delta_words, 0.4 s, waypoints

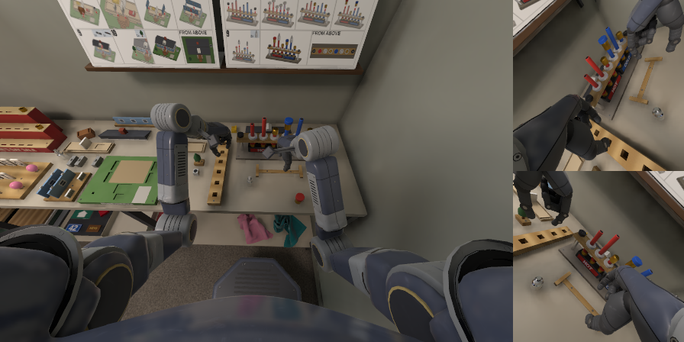R 94 484 368, 0 100 1, -22 -1 98, 33, tips 15 14 124, 15 80 125, 6 43 74, -10 40 66, -22 39 60. L -123 476 413, 0 100 -1, -60 -1 -80, 19, tips 14 -23 124, 15 -71 126, 6 -44 74, -10 -40 66, -21 -39 59. Base. Camera 610, 0 83 56, 100 0 0

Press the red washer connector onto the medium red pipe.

R right 66 down 58 near 99 tipnear 1 ccw 8 open 1t499499500i500500500m500500500r500500500l500500500 L right 0 tipaway 0 open 1t500500500i500500500m500500500r500500500l500500500 B500500500
